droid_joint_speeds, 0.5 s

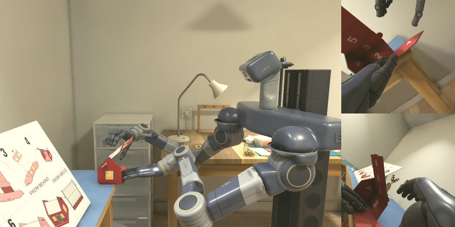R joints 63 55 -42 77 119 -72 -61, 552 -282 897, 46 65 -60, 34 50 80, 78, tips 15 0 124, 21 94 125, 4 93 125, -12 94 122, -27 94 107. L joints -11 66 -77 91 5 -92 76, 486 -159 767, 41 -7 -91, -89 18 -41, 30, tips 56 -104 74, 27 -144 96, 4 -154 101, -18 -145 97, -40 -122 86. Torso joints 341. Base. Camera 563 858 1231, -20 -97 -15, -98 21 0

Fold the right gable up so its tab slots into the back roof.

[0.00, 0.00, 0.00, 0.00, 0.00, 0.00, 0.00, 0.25, 0.000, -0.018, -0.002, -0.008, 0.016, -0.002, 0.001, -0.081, -0.049, 0.001, -0.072, -0.030, 0.008, -0.059, 0.000, 0.00, 0.00, 0.00, 0.00, 0.00, 0.00, 0.00, 0.84, 0.000, 0.000, 0.000, 0.000, 0.000, 0.000, 0.000, 0.000, 0.000, 0.000, 0.000, 0.000, -0.002, -0.001, -0.001, 0.000, 0.000, 0.000, 0.000]
